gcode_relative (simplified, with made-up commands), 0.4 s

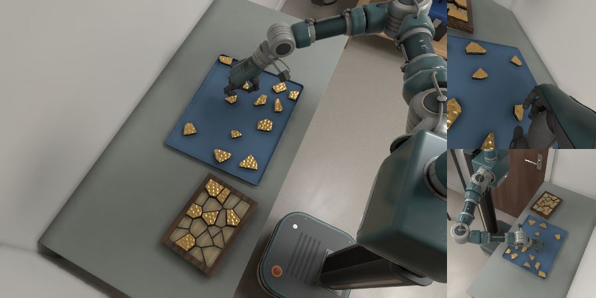R 511 -247 904, -1 0 -100, 76 65 -1, 20, tips 17 22 107, 17 71 108, 6 44 74, -10 40 66, -21 39 60. Base. Camera 299 309 1759, 19 -38 -91, -89 -45 0

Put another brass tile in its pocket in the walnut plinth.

G91 G1 X14.3 Y-41.3 Z-21.2 A0.1 B-0.4 C6.7 S19.7
